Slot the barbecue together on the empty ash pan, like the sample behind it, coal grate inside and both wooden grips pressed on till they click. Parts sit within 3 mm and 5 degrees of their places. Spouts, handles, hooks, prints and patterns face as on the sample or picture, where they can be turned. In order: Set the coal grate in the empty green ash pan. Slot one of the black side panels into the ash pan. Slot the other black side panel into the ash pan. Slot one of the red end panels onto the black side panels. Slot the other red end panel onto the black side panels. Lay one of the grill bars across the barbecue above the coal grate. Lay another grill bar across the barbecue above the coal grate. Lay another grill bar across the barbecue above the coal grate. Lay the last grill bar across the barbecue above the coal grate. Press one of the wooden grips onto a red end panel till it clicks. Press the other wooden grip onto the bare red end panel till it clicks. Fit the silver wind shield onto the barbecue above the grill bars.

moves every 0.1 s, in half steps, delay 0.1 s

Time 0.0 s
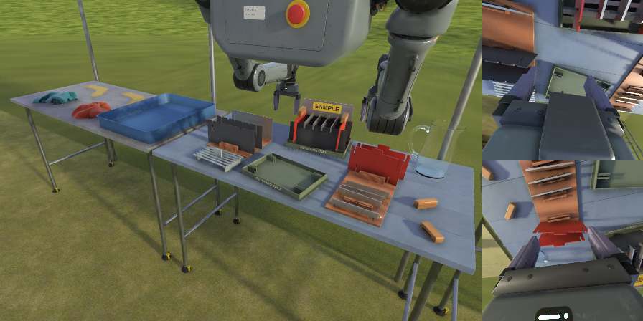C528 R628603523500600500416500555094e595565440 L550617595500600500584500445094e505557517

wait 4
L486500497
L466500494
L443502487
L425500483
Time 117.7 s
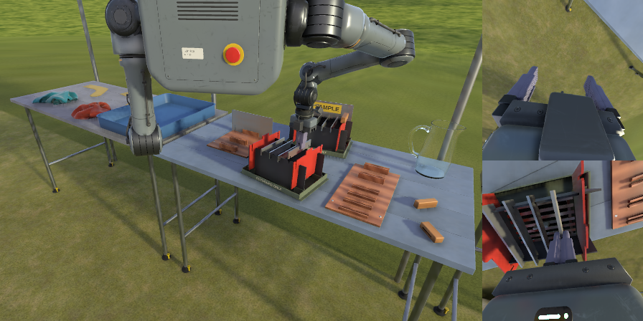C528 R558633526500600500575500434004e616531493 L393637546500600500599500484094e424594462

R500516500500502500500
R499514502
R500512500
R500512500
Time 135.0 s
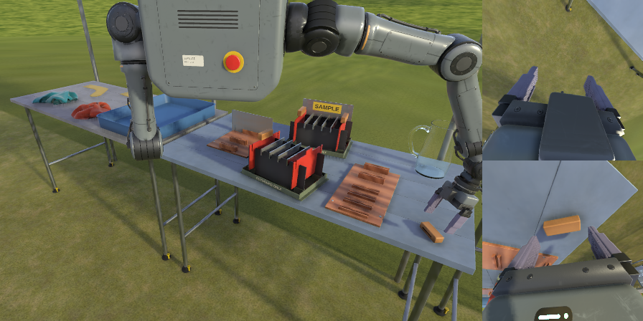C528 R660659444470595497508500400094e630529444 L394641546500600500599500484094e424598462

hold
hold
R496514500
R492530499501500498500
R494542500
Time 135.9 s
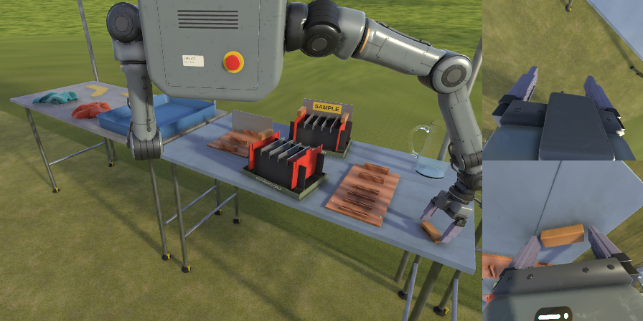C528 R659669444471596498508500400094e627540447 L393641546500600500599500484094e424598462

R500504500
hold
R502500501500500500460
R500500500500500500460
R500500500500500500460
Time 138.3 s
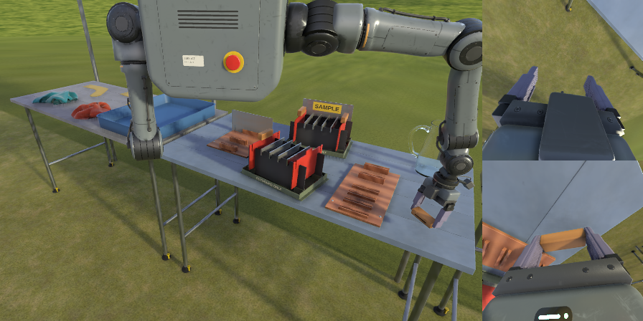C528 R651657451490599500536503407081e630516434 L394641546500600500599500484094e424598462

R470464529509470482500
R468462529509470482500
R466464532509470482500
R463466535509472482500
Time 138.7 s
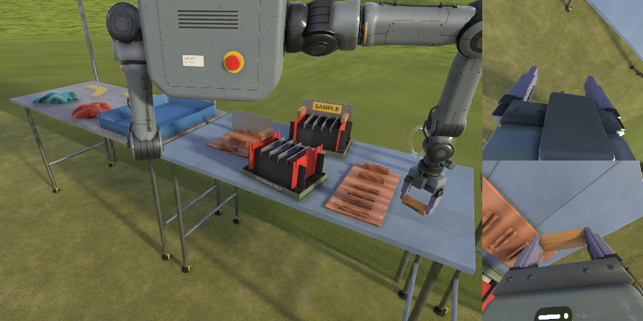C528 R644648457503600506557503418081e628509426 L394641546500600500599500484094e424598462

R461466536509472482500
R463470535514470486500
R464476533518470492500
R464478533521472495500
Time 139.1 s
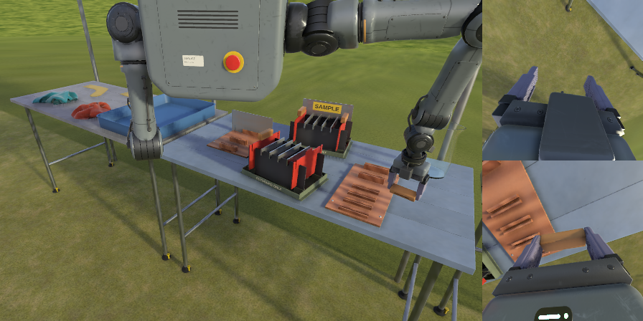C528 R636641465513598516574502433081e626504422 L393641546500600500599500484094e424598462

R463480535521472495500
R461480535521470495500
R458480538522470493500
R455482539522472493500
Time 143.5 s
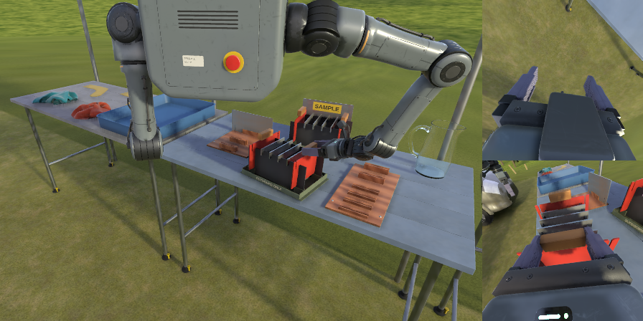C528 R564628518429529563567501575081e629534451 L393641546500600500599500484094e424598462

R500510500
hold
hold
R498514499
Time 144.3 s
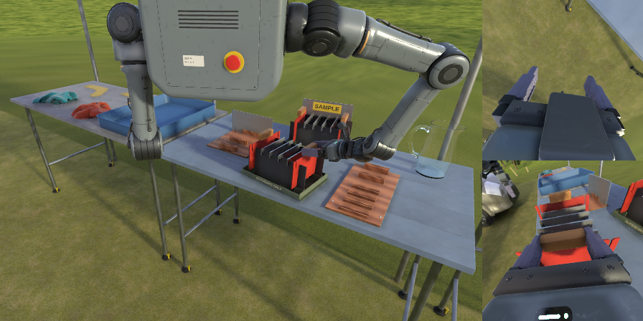C528 R564628518428527564566500575081e628535452 L394641546500600500599500484094e424598462

hold
R498518499
R497522501
hold
hold
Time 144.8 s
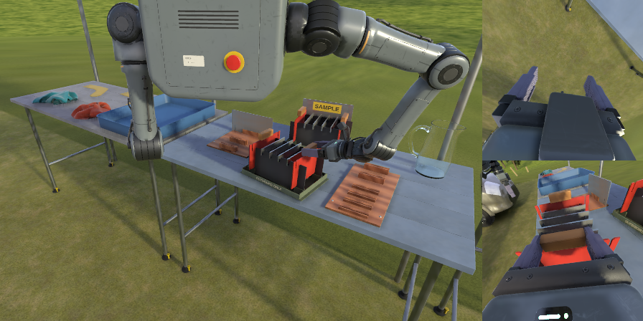C528 R564628518428528564566500575081e628536452 L394641546500600500599500484094e424598462

R500512500
R500504500497502497512
R500502500
hold
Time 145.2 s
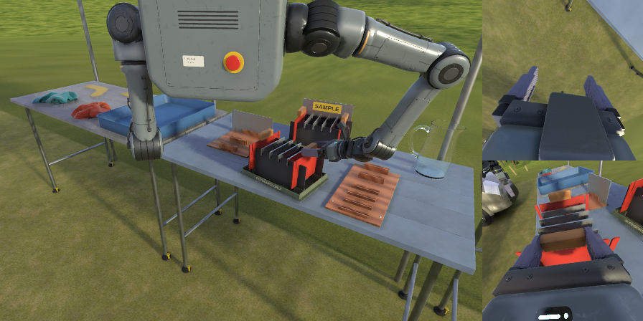C528 R564628518428529564567500575081e629535451 L394641546500600500599500484094e424598462

hold
hold
hold
R500496500
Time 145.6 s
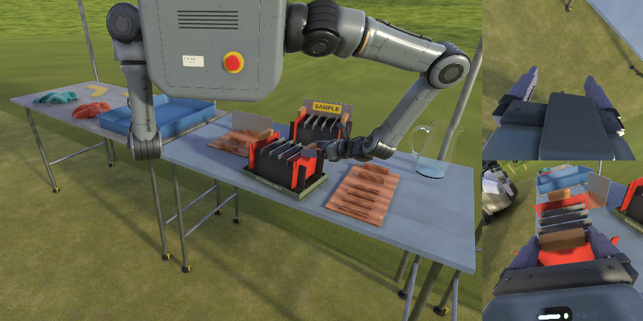C528 R564628518429529564567500574093e629535451 L394641546500600500599500484094e424598462

R500482500
R503466503498500499460
R510456519494498493460
R516456538489496485460
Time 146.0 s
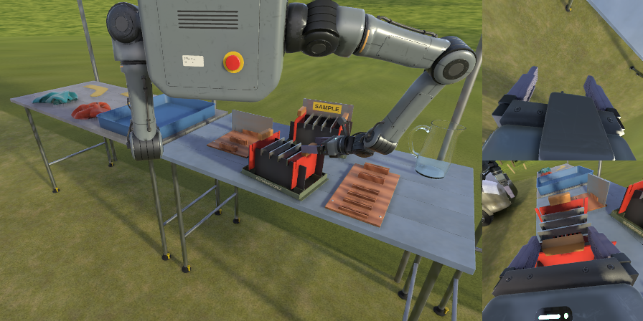C528 R565622520429532563567501575093e630529447 L393641546500600500599500484094e424598462

R523462558482496478500
R530472569476496474500
R534482575475494471500
R535488577475494471500
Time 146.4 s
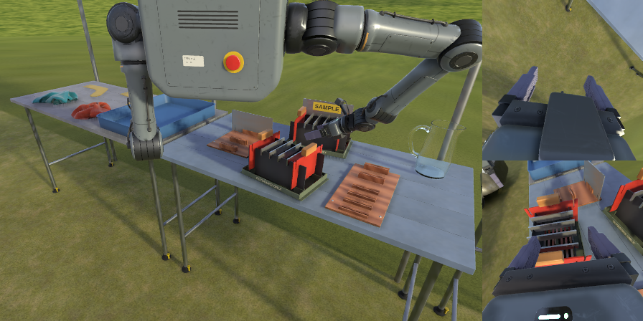C528 R571615534435554554564500577093e631522445 L394641546500600500599500484094e424598462

R535494573475496469500
R534500568477496470460
R534504568477496470460e495502581
R535508573475496469473
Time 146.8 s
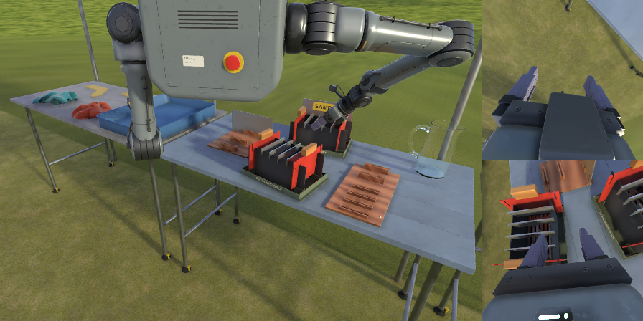C528 R579615550448575541562500579053e630522459 L394641546500600500599500484094e424598462

R536508575475494469500
R534508568477494470500
R532508561477496470500
R531510559475496469500
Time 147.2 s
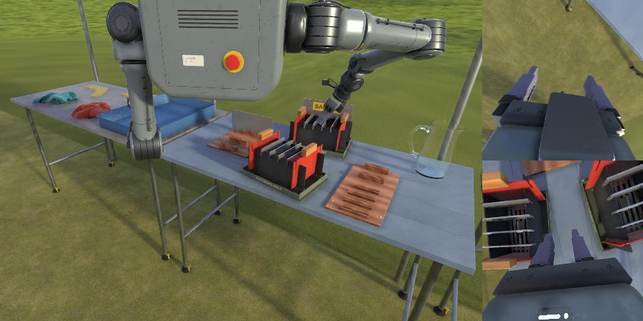C528 R586616566466591524558500581036e624522482 L394641546500600500599500484094e424598461

R535512571478496468500
R540514581480496469500
R540516581480494469500
R536516574479494471500e377498623
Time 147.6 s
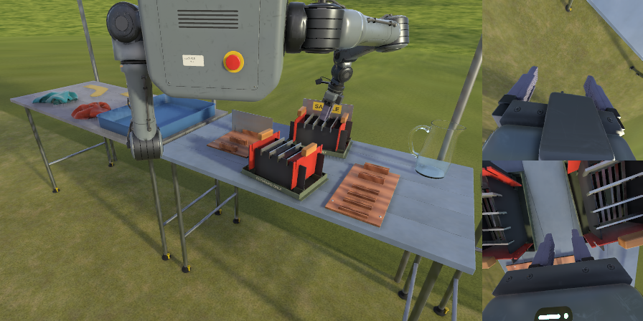C528 R595619584490599506555501583036e607521508 L394641546500600500599500484094e424598461

R527514553485496477500e392502594
R518508537491498484500e415512562
R511508515
R502504505
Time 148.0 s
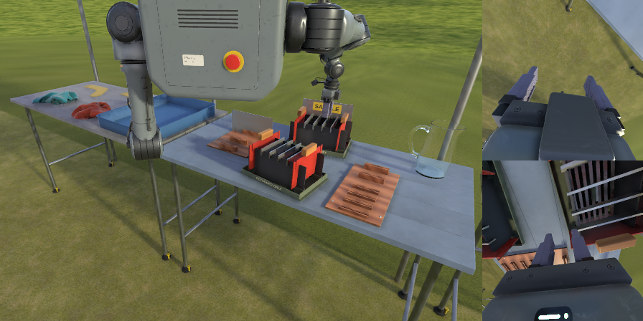C528 R598621591499600500554501584036e589523523 L393641546500600500599500484094e424598461

hold
hold
hold
hold
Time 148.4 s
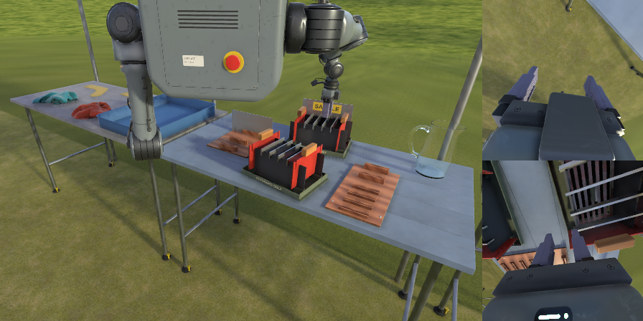C528 R599621591499600500554500584036e589523523 L393641546500600500599500484094e424598462

B501502500
B503507500
B506515500
B510523500
B514531500
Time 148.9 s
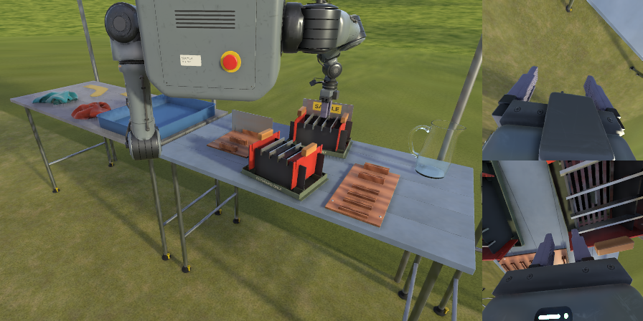C528 R593621594499600500554500584036e583523526 L388641549500600500599500484094e418598465

B517538500
B519544501
B522550501
B524554500
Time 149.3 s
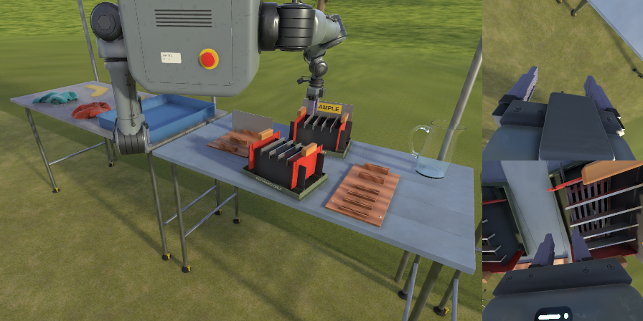C528 R578621604499600500554500584036e566523538 L374641558500600500599500484094e401598476

B525558500
B526561500
B527562501
B528563501
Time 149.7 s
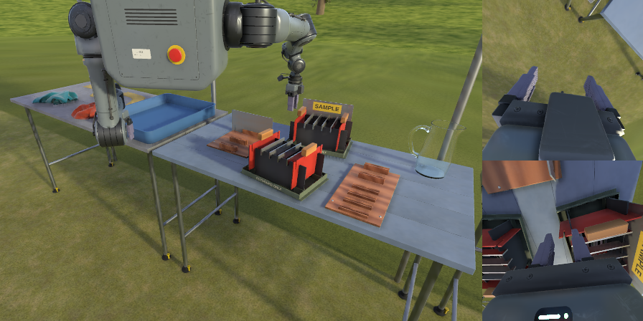C528 R551621621499600500554500584036e542523553 L346641576500600500599500484094e377598492

B528563500
B527562500
B526560501
B524556501
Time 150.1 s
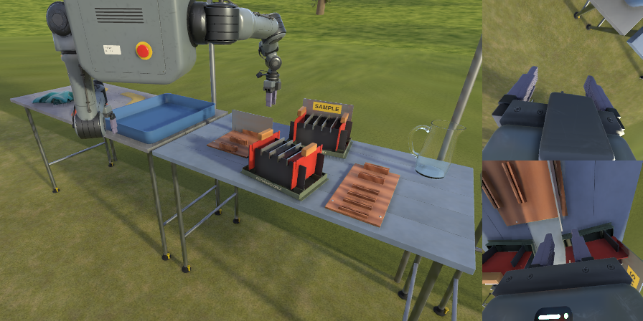C528 R526621638499600500554500584036e516523570 L321641592500600500599500484094e352598508

B523552500
B521547500
B518541500
B515534500
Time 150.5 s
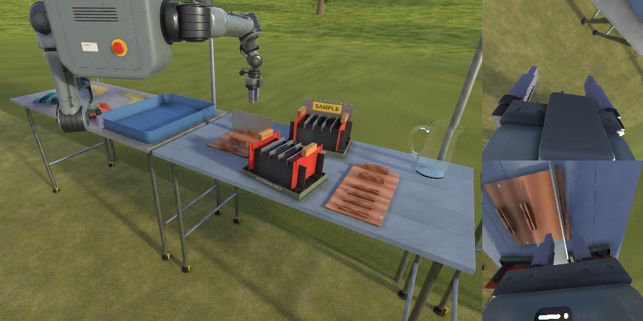C528 R508621649499600500554500584036e497523582 L303641603500600500599500484094e332598520

B512527500
B508520500
B505512500
hold
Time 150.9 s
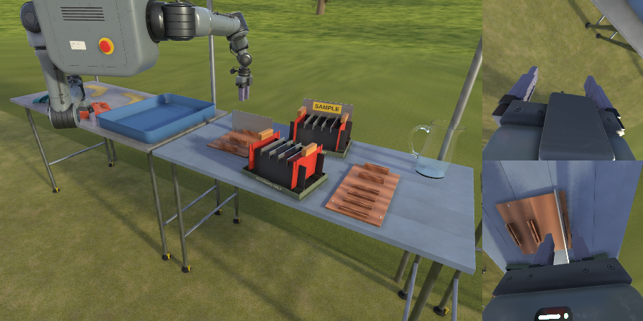C528 R498621656499600500554500584036e488523588 L293641610500600500599500484094e324598526

hold
hold
hold
hold
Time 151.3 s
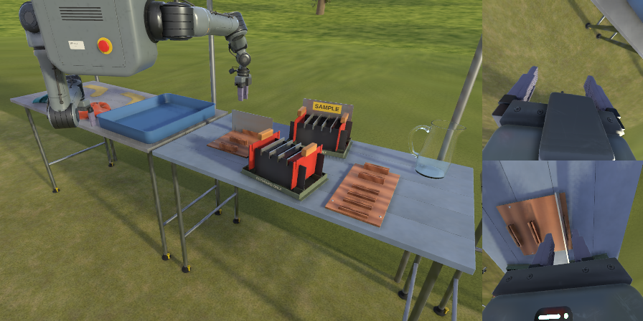C528 R498621656499600500554500584036e488523588 L293641610500600500599500484094e324598526

hold
R501502498
R508508495
R517518489
R527528480
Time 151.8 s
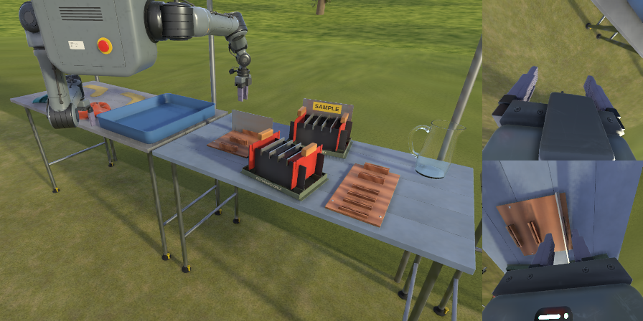C528 R499622655499600500554500584036e489524587 L293641610500600500599500484094e324598526

R536538473500502500500
R539544470
R538544472501502498500
R527544478
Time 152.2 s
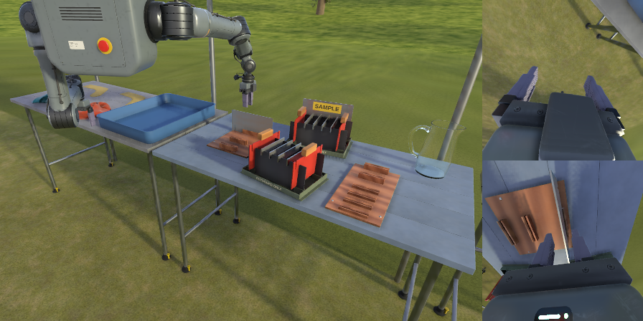C528 R507630649499600500555500584036e493528584 L293641610500600500599500484094e324598526

R518544487
R508544495
R503538499500500500464
R500532500
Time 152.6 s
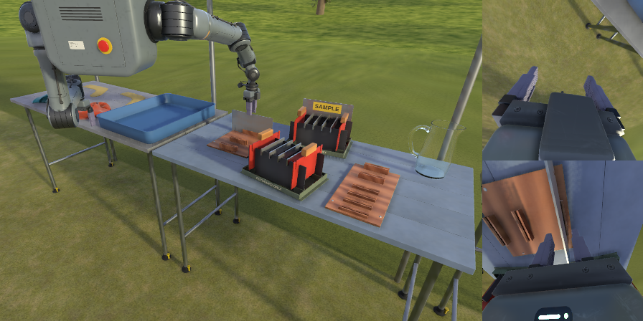C528 R510641647500600500555500584036e490535584 L293641610500600500599500484094e324598526

R500524500
R500512500
hold
R499500502
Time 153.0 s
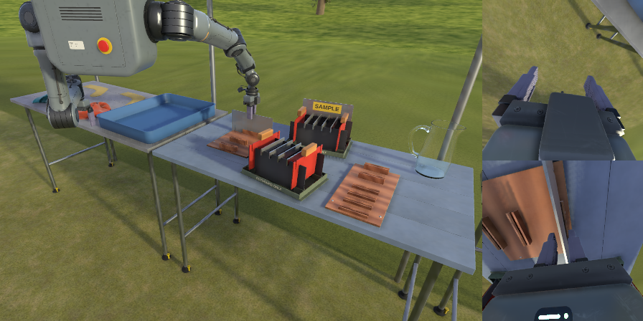C528 R510644647500600500555500584010e488538584 L293641610500600500599500484094e324598526

hold
hold
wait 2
R500482500
R501462498
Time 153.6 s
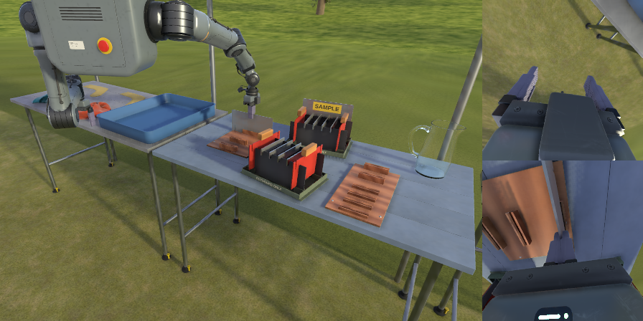C528 R510643647500600500555500584003e489537584 L293641610500600500599500484094e324598526

R510438485
R521422467499502502500
R532418444499504502500
R539424431500504500500
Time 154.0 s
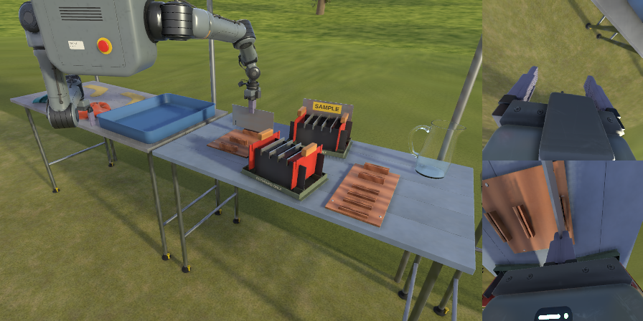C528 R514629640500600500556500583003e505524575 L293641610500600500599500484094e324598526

R542432422500504500500
R543440420499504502500
R544446418499504502500
R546452417500504500500
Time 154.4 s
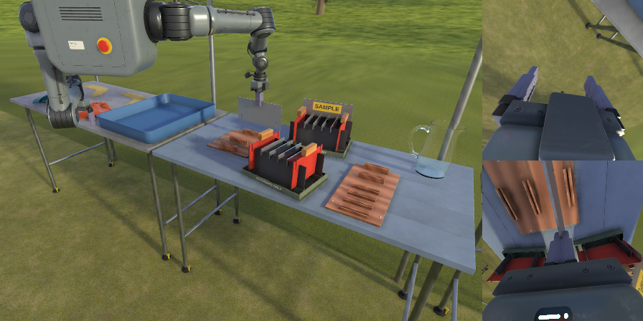C528 R523616622500600500558500581003e520515556 L293641610500600500599500484094e324598526

R548458411500506500500
R549464409
R549470409500504500500
R548472411500504500500
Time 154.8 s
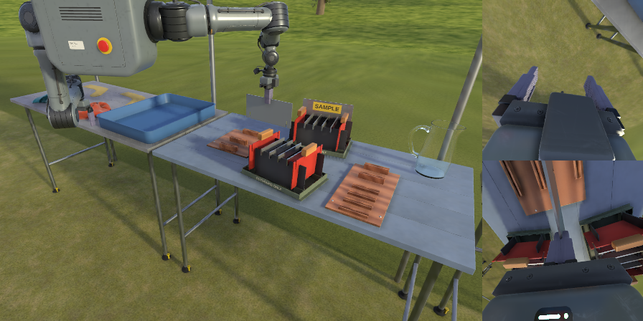C528 R532609605500600500560500580003e529512534 L293641610500600500599500484094e324598526

R549472409500504500500
R549470409500506500500
R550474408
R549478409500504500500
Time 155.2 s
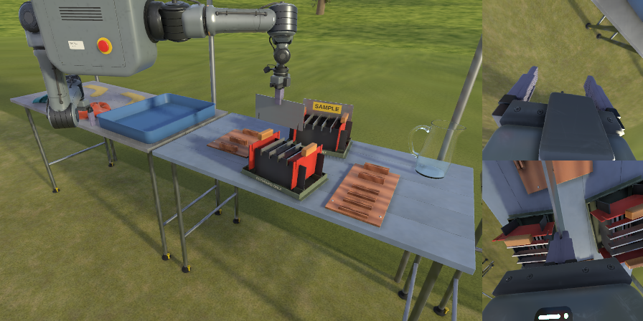C528 R545603582500600500563500577003e531514514 L293641610500600500599500484094e324598526

R550484408500506500500
R550488408
R547494409500504500500
R544496418
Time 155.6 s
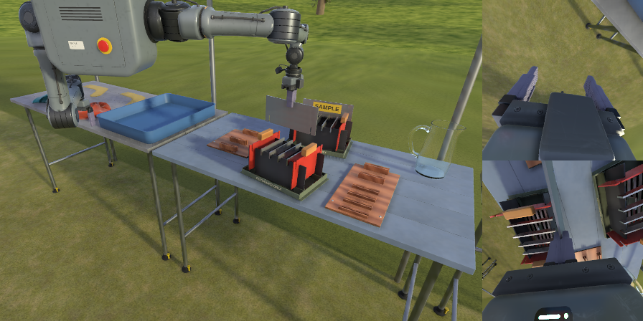C528 R554602564500600501565500576003e529517496 L293641610500600500599500484094e324598526

R533504440498504499500e492494465
R522508465e497486484
R509506488e500490496
hold
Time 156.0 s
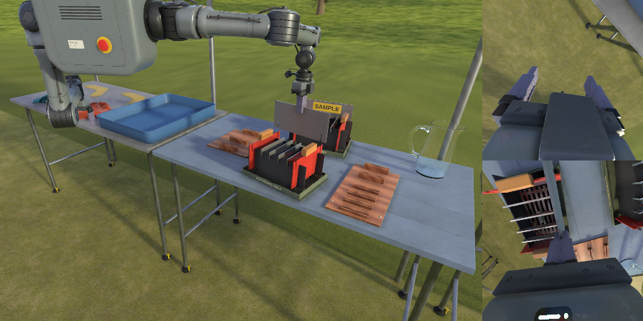C528 R560603553500600500567500574003e528516491 L293641610500600500599500484094e324598526

R501494503
hold
hold
hold
R502506501
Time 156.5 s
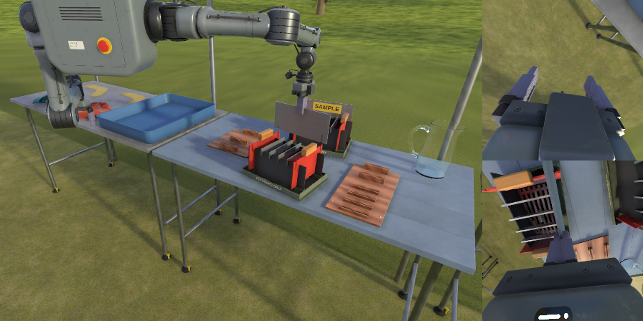C528 R560604553500600500567500574003e528515491 L293641610500600500599500484094e324598526

R502514501499500502500
R500516500
R500516500e502492505
R500522500
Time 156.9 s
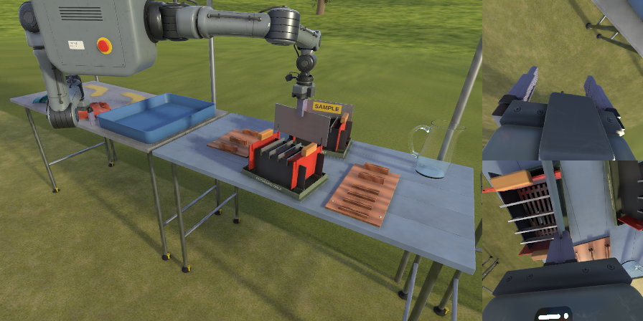C528 R560607553499600500567501574003e528515493 L293641610500600500599500484094e324598526

R500528500
R501528503
R502524501
R503520499
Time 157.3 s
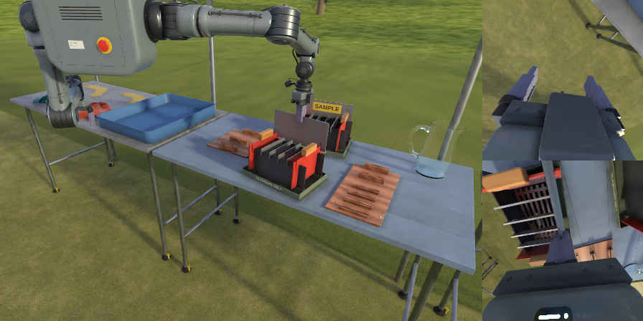C528 R560614553499600500567501574003e529515495 L293641610500600500599500484094e324598526

R501518498
R499524502
R500532500
R502526501
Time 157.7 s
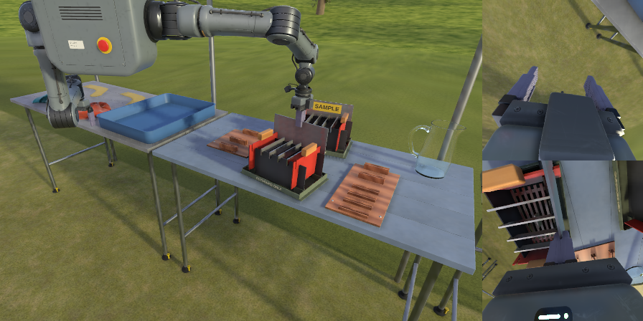C528 R560621553499600500567501574003e529515498 L293641610500600500599500484094e324598526

R503516499
R502506501
hold
hold
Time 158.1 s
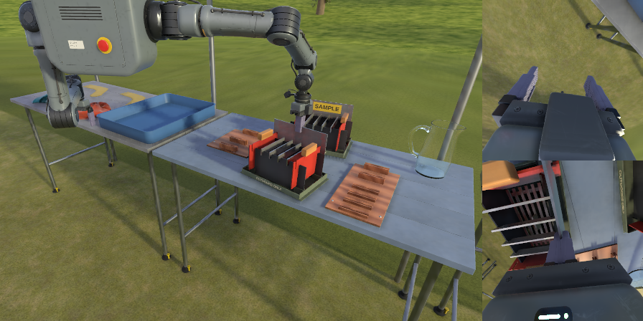C528 R560624553499600499567501574003e530516499 L293641610500600500599500484094e324598526

hold
hold
R500502500500500500532
hold
hold
